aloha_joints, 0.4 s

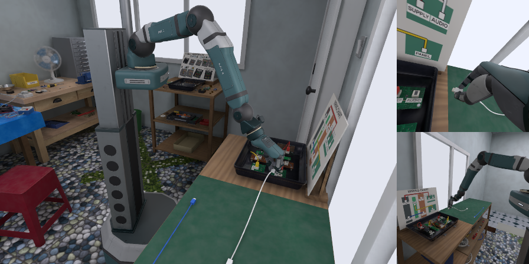R joints 35 68 84 -14 19, 620 -363 891, 21 10 -97, 63 -77 6, 2, tips 15 35 124, 16 59 126, 6 45 63. Torso joints 799. Base. Camera 376 -1080 1358, -4 91 -42, 100 6 2
[0.613, 1.181, 1.463, -0.238, 0.339, 0.02, 0.015, 0.035, 0.124, 0.016, 0.059, 0.126, 0.006, 0.045, 0.063, 0.799, 0.000, 0.000, 0.000]

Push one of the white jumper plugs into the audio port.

[0.524, 1.234, 1.358, -0.155, 0.018, 0.00, 0.015, 0.043, 0.122, 0.017, 0.052, 0.124, 0.006, 0.045, 0.064, 0.799, 0.000, 0.000, 0.000]
